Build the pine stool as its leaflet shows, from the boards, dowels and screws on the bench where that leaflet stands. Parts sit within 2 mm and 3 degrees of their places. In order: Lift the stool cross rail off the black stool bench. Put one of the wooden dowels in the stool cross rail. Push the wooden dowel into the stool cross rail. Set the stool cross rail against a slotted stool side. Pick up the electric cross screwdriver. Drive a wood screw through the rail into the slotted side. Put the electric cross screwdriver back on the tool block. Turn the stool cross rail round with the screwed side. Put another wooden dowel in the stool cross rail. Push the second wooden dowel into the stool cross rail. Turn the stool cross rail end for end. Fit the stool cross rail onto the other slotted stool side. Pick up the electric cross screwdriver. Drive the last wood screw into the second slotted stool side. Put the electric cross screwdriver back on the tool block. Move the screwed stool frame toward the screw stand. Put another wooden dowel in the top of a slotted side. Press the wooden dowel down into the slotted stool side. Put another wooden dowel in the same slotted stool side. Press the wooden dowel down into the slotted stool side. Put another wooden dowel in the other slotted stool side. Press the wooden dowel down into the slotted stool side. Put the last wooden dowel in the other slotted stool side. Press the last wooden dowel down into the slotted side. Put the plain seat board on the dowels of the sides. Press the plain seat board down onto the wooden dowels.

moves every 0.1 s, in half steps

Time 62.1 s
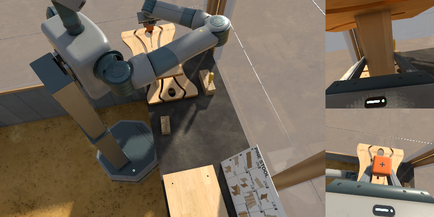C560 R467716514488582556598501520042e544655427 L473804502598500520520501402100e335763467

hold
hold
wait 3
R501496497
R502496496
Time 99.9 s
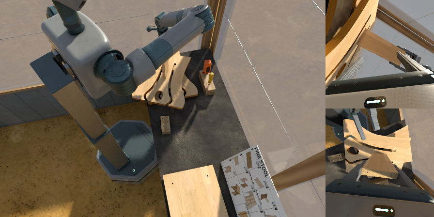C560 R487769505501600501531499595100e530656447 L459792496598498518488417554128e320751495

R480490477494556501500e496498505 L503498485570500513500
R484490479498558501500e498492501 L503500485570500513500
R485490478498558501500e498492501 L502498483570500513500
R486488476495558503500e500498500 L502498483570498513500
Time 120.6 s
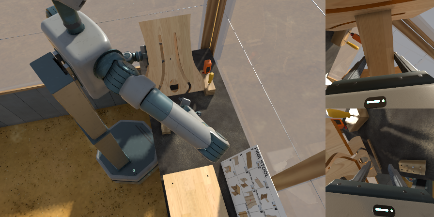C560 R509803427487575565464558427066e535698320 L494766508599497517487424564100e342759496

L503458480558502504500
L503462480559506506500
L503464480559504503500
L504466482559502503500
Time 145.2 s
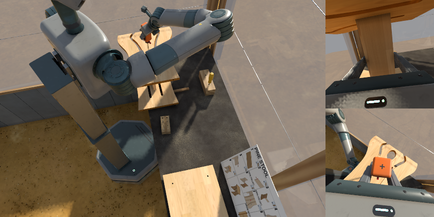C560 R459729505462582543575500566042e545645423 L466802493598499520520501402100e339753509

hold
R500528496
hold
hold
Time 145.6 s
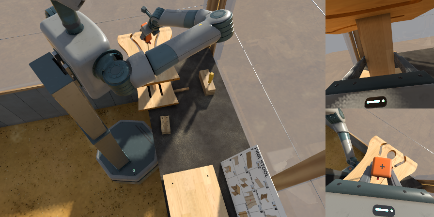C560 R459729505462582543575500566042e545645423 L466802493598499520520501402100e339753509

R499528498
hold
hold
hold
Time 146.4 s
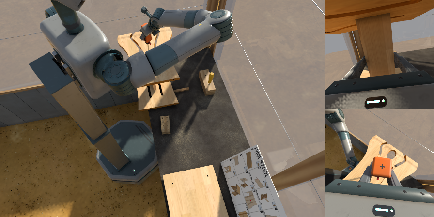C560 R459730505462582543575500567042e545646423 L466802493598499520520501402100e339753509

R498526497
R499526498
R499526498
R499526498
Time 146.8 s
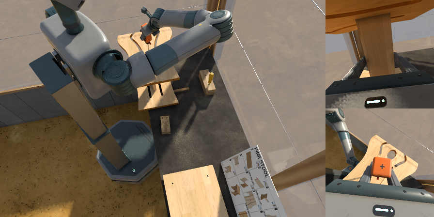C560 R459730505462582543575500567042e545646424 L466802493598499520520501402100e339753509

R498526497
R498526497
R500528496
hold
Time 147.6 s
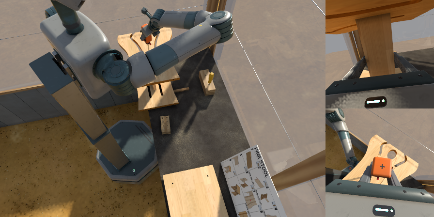C560 R459731505461582543574500567042e545647423 L466802493598499520520501402100e339753509

hold
hold
R498528497
hold
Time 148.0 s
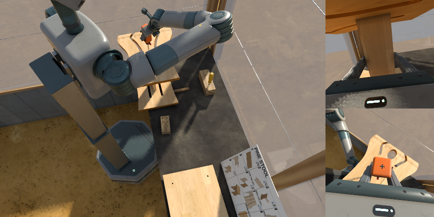C560 R459731505462582543574500567042e545647424 L466802493598499520520501402100e339753509

hold
R499528498
hold
hold
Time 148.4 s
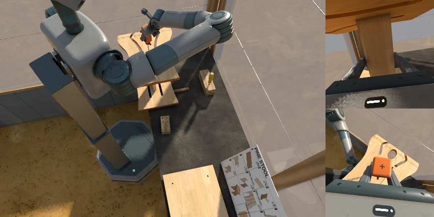C560 R459731505462582543574500567042e545647424 L466802493598499520520501402100e339753509

hold
R500528496
hold
hold
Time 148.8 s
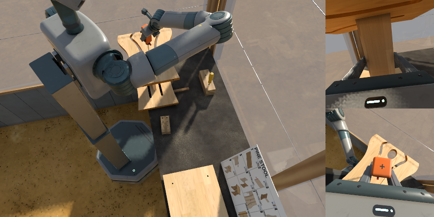C560 R459732505461582543574500567042e545647424 L466802493598499520520501402100e339753509

hold
R499528498
hold
hold
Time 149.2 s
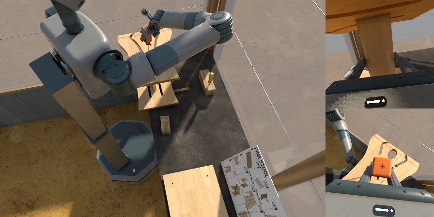C560 R459732505461582543574500567042e545648424 L466802493598499520520501402100e339753509

hold
R499528498
hold
hold
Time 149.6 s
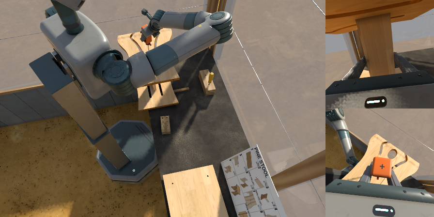C560 R459732505461582543574500567042e545648424 L466802493598499520520501402100e339753509

hold
R501528497
hold
hold
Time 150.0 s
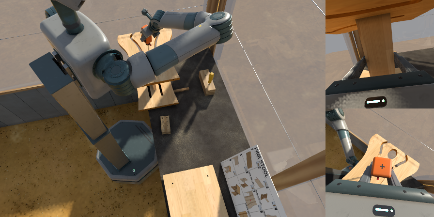C560 R459733505461582543574500567042e545648424 L466802493598499520520501402100e339753509

hold
hold
R499528498
hold
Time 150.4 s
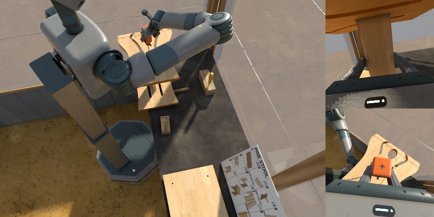C560 R459733505461582543574500567042e545648424 L466802493598499520520501402100e339753509

hold
hold
R501528497
hold
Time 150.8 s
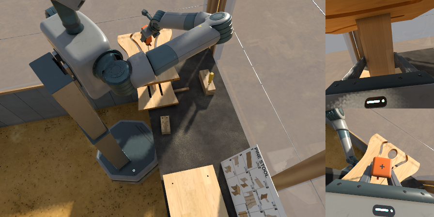C560 R459733505461582543574500567042e545648424 L466802493598499520520501402100e339753509

hold
hold
R499528498
hold
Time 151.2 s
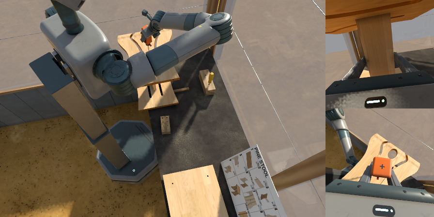C560 R459734505461582543574500567042e545649424 L466802493598499520520501402100e339753509

hold
hold
R501528497
hold
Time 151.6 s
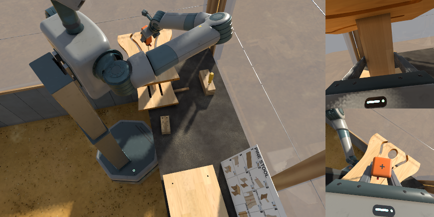C560 R459734505461582542574500568042e545649424 L466802493598499520520501402100e339753509

hold
hold
R501528497
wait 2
R501522497
R501516497
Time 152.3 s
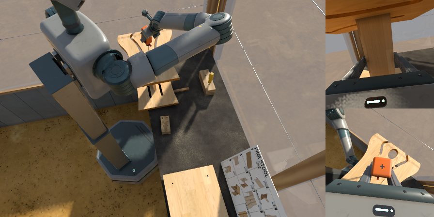C560 R459734505461582542573500568042e545649424 L466802493598499520520501402100e339753509

R501502497500506500500
R503486498
R517464497500512500500
R536444498500518500500
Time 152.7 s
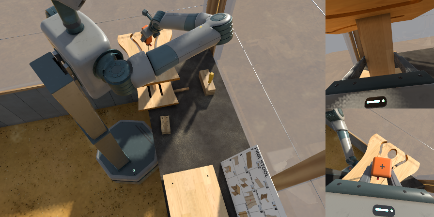C560 R459733505461582543575500566042e546649423 L466802493598499520520501402100e338753509

R564438500502532499500
R589448503502544499500
R610470504500552500500e525492438
R625492505500558500500e528512436
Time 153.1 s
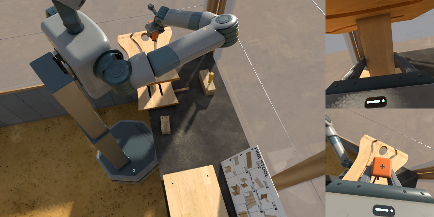C560 R473725506472582551587500549042e549645414 L466802493598499520520501402100e338753509

R632514506500560500500e525526442
R634530505500562500500e523542450
R633544503500562500500e519554457
R630552502500562500500e515562466
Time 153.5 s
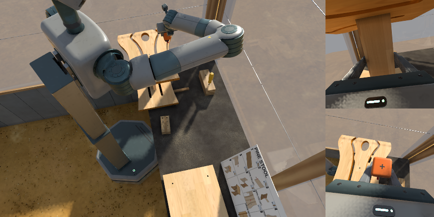C560 R491727507487582556598501521042e553650406 L466802493598499520520501402100e338752509

R627560502500562500500e511562475
R626564503502562499500e507562484
R622568500502562499500
R619574499500562500500
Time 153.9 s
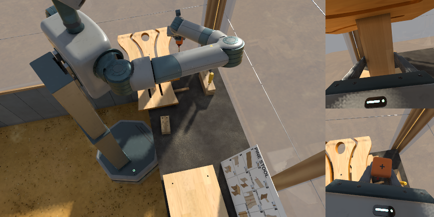C560 R512737508507582557599501487042e554660402 L466802493598499520520501402100e338752509

R616576499500562500500
R612580499499562498500
R608584496499560498500
R604586497499560498500e484570525
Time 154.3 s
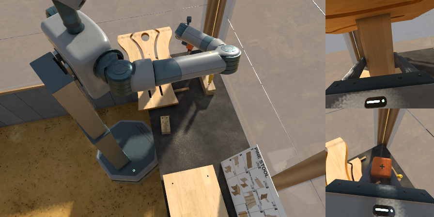C560 R534752508528582550587501450042e553671403 L466802493598499520520501402100e338753509

R601590496500560500500e481566531
R598592495502562499500e477568536
R593596494502562499500e471574542
R587600492500562500500e465576547
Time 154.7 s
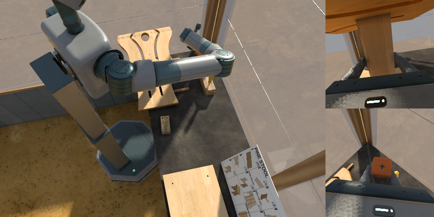C560 R548765508541582540568501427042e550682407 L466802493598499520520501402100e338753509

R581604493500560500500e458580556
R572608494500560500500e451580560
R560604492499556498500e447578560
R546594492499550498500e445568561
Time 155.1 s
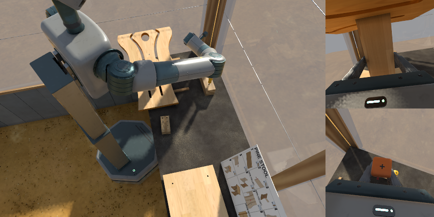C560 R563785507552582521536501407042e544695416 L466802493598499520520501402100e338752509

R533572493499538498500
R520550495502528499500
R510526497
hold
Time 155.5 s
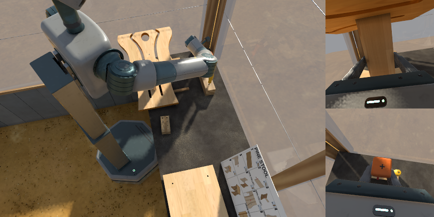C560 R568795506556582511518501402042e537702422 L466802493598499520520501402100e338752509

R499500498500502500500
hold
hold
hold
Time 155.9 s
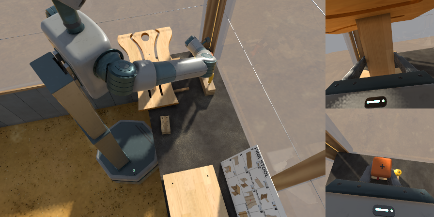C560 R568796506556582511518501402042e537702422 L466802493598499520520501402100e338752509

hold
hold
R497496499
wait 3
R501502497
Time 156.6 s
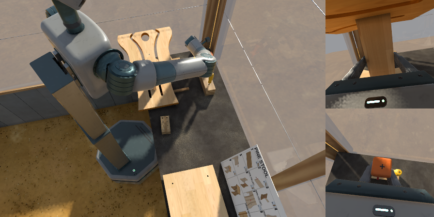C560 R568796506556582511518501402042e537702423 L466802493598499520520501402100e338752509

R502508499
R502520499
R501532497
R499550498502498499500
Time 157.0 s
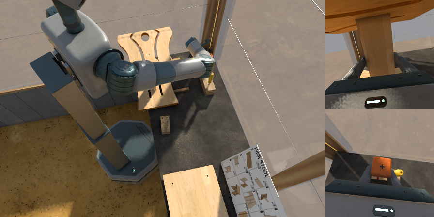C560 R569800506556582510517501402042e535704423 L466802493598499520520501402100e338752509

R499564498
R496572498e463544521
R496570498e461542524
R498554497500500500500e466532521
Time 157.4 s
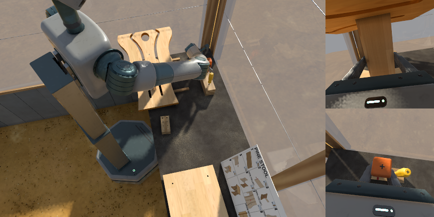C560 R569812506556582511518501402042e530711426 L466802493598499520520501402100e338752509

R497536499500500500524e473522517
R498518497
hold
hold
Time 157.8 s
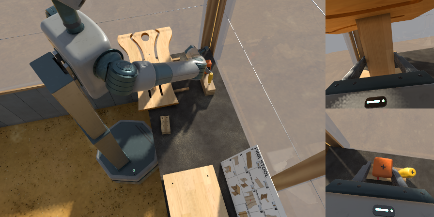C560 R569815506556582511518501402066e527714427 L466802493598499520520501402100e338753509

hold
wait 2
R495488496
R491476496
R484454495
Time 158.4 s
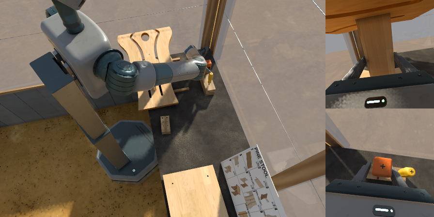C560 R569814506556582511518501402066e528713427 L466802493598499520520501402100e338753509

R475434493
R469414490
R465400487e543446483
R467394482
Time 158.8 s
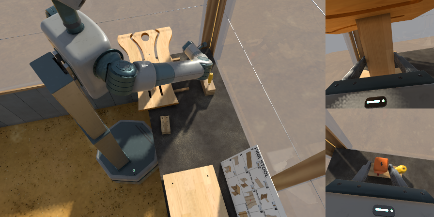C560 R565805506556582511518501402066e534707423 L466802493598499520520501402100e338753509

R476392474499502503500
R497398458
R513402442500502504500e553438440
R530410423503502505500
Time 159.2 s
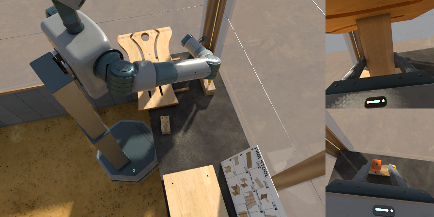C560 R562786500555582511518501402066e542698416 L466802493598499520520501402100e338753509

R541416410505502504500
R540428397506502503500
R538434389508502502500e545458376
R529448380509502500500e537462374
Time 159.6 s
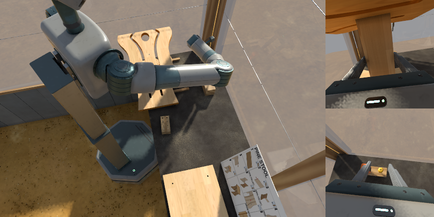C560 R569774485554583514517505402066e551690398 L466802493598499520520501402100e338752509

R520458376510502497500
R508472372509502495500
R498484370509502492500
R485498371508502493500 L498492501
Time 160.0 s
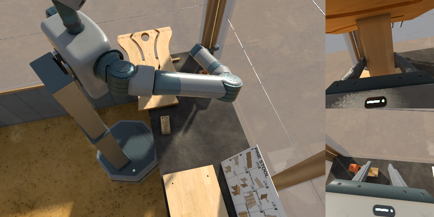C560 R571769465556581518516510402066e555686376 L466802493598499520520501402100e338753509

R474510372507502492500e491508383 L498488501
R461522375506502494500e487508395 L498476501
R450534379504502495500e483514404 L498464501508500498500
R441542387502502496500e479522418 L500446500505500497500
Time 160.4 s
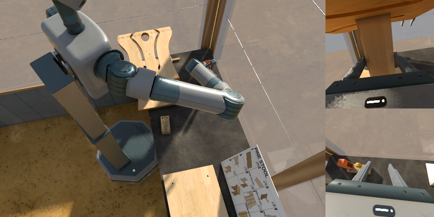C560 R566772445559578520516513402066e553687357 L466802493598501520520501402100e337752510

R432550392e476530429 L504428500502498492500
R425556400502500499500e475534439 L514416497491498489500
R421562405502500499460e473538449 L526410497483498487500e503494514
R416564412501502502460e474542457 L545402498473500485500
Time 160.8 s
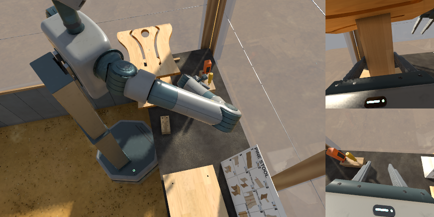C560 R555781429560577521516514402064e549692346 L467792493598501521521494402100e334750511

R411568419500502504460e472546467 L560398501468500484500
R404572428498502508487e475548480 L573400503466500485500
R399574435498500513500e476546486 L577402502466502485500
R392574444495500519500e478544494 L577406502465502483500
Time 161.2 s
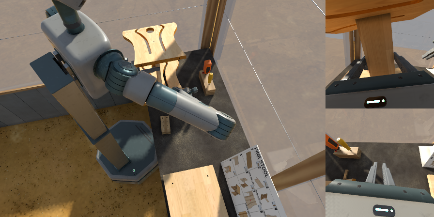C560 R541792417557580520514514402020e544700341 L478779494598501521520470407100e339751513

R386576449493500525500e481542499 L572410501463502484500
R381576457492500530500e483540507 L559412499458500482500
R377576466492500534500e487538514 L544420496453500483500
R372572476489500538500 L527428494451500482500
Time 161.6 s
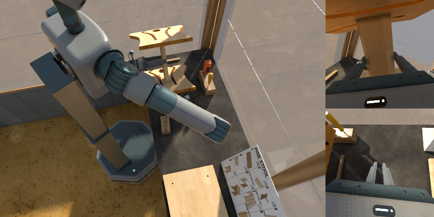C560 R523805410544588517512512402020e541707342 L489768494598501521518444419100e346753513

R368570485490500543500 L513440490450502480500
R365564496486500545500 L504454491451502482500
R365560505486500545500e492542555 L500466491451500482500
R371554515483502544500e494542570 L499482489451500486500
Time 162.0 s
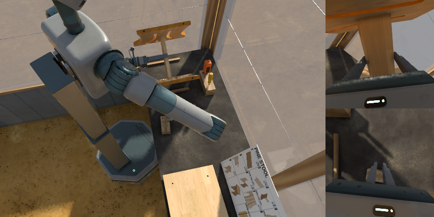C560 R504815408526596511510509401020e539714347 L491762493598499520511422439100e346754511

R380550519483502539500e494542575 L498488492448500486500
R403542520485502534500 L500488488449500478500
R426536516489500525500 L500498491447500484500
R455526509493500516500 L495504491452498493500
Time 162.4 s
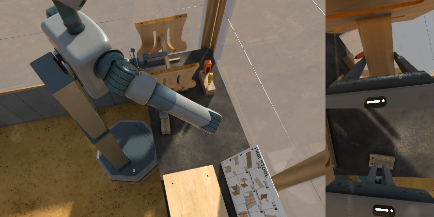C560 R485824412504600502508502400020e538720357 L492763492598500520506404471100e345756506

R474518503 L497494490457500485500
L501478490467502475500
R495504498 L499492494477500492500
L494500497
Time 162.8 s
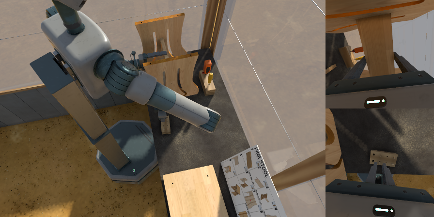C560 R482827412500600500508500400020e537722359 L491765491598502521503400493099e344758502

hold
hold
L498488497499500498500
hold
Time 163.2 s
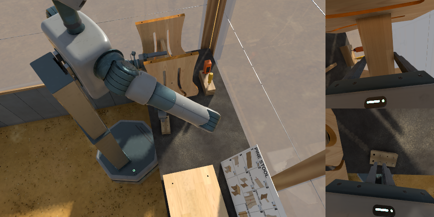C560 R483827412500600500508500400020e537722360 L491766491598504521505400495099e344758502

hold
hold
hold
hold
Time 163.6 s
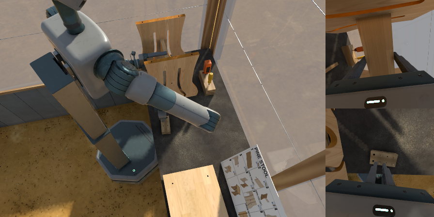C560 R483827412500600500508500400020e537722360 L491766491598505521506400495099e344757502

hold
R496498498
hold
hold
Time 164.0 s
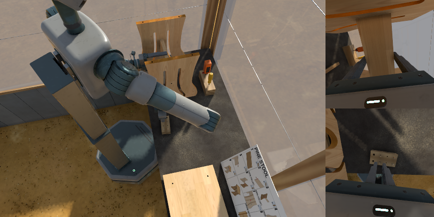C560 R483827412500600500508500400020e537722359 L491766491598505521506400495099e344757503

hold
L501478497
hold
R497502499
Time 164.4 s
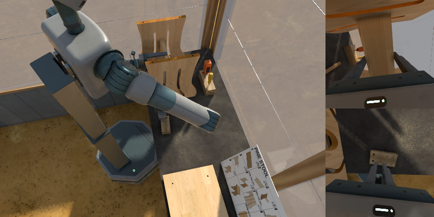C560 R482827412500600500508500400020e537722359 L491767491598505521507400495100e344757503

R496506500
R496516500
R496528498
R496536500
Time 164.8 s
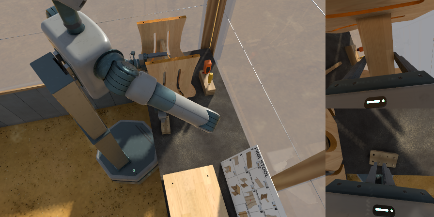C560 R482829412500600500508500400020e536723360 L491766491598505521506400494100e344757503

R495540498 L503464498
R497534499e491512512
R499524498
R499514498
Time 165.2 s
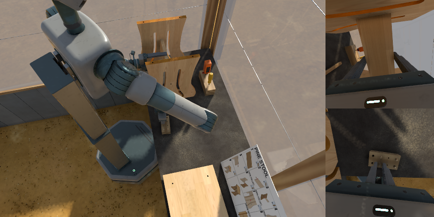C560 R482835412500600500508500400020e534726361 L491765491598504521505400494100e344757503

hold
hold
L493488499
hold
